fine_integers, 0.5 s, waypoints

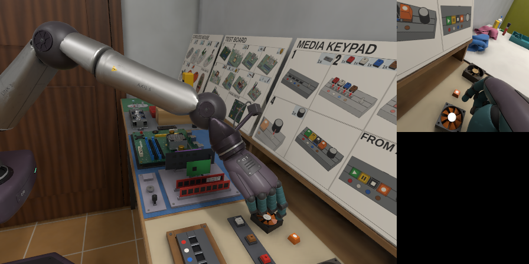R 693 -356 47, 34 5 -94, 23 -97 3, 40, tips 15 8 125, 15 83 125, 6 43 74, -10 40 66, -21 39 59. Base. Camera 404 -673 372, 34 86 -38, 94 -34 6
69308,-35592,4653,-30600,-3663,-5384,3986,1517,837,12454,1510,8321,12528,607,4326,7352,-1003,4008,6566,-2092,3942,5924,0,0,0

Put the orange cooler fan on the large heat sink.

69688,-35780,3760,-30506,-3706,-5434,4139,1517,784,12454,1513,8530,12523,605,4325,7369,-1008,4015,6679,-2056,3946,5971,-2,4,2
